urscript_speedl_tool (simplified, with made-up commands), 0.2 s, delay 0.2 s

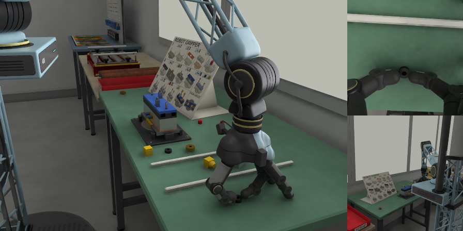R 153 416 550, 0 100 0, 93 0 36, 13, tips 0 -21 157, 30 115 165, 0 16 159, -30 115 165. Base. Camera 423, 0 36 93, 100 -1 0

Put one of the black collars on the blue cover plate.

speedl(in_tool([0.004, 0.002, -0.172, 0.00, 0.00, 0.00]), a=5)
rq_move(255)
set_thumb([0.000, 0.000, 0.000])
set_index([0.000, -0.011, 0.005])
set_middle([0.000, 0.000, 0.001])
set_ring([0.000, -0.030, 0.017])
set_base([0.000, 0.000, 0.00])
